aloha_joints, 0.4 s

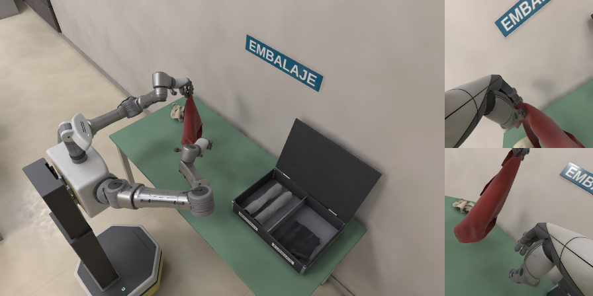R joints 87 79 -98 133 24 -46 89, 621 -191 242, 29 10 -95, 89 32 31, 39, tips 14 23 134, 25 79 135, 7 78 135, -11 79 132. L joints 78 22 -30 98 26 -111 52, 724 44 442, 27 0 -96, -96 -1 -27, 0, tips 18 -47 132, 24 -60 135, 6 -58 134, -11 -54 131. Torso joints 692. Base. Camera -152 -1105 1603, 47 47 -75, 72 -69 2
[1.369, 0.377, -0.526, 1.707, 0.460, -1.929, 0.915, 0.00, 0.018, -0.047, 0.132, 0.024, -0.060, 0.135, 0.006, -0.058, 0.134, -0.011, -0.054, 0.131, 1.519, 1.386, -1.710, 2.329, 0.422, -0.795, 1.550, 0.38, 0.014, 0.023, 0.134, 0.025, 0.079, 0.135, 0.007, 0.078, 0.135, -0.011, 0.079, 0.132, 0.692, 0.000, 0.000, 0.000]

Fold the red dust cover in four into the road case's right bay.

[1.471, 0.280, -0.626, 1.389, 0.367, -1.790, 0.975, 0.00, 0.020, -0.067, 0.122, 0.022, -0.045, 0.129, 0.006, -0.053, 0.132, -0.011, -0.054, 0.131, 1.468, 1.430, -1.703, 2.351, 0.353, -0.757, 1.552, 0.38, 0.014, 0.023, 0.134, 0.025, 0.078, 0.135, 0.007, 0.078, 0.135, -0.011, 0.079, 0.131, 0.692, 0.000, 0.000, 0.000]
